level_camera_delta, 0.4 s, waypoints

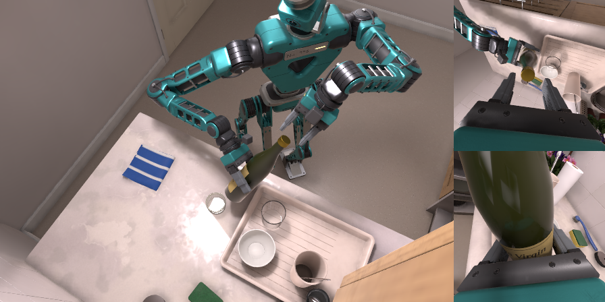R 35 1013 408, 50 46 -73, -52 -51 -68, 76. L 146 813 471, -52 83 -22, 77 34 -54, 56. Camera 2069, -4 89 46, 100 5 0

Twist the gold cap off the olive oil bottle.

R500498500500500500490 L474537494500500500495
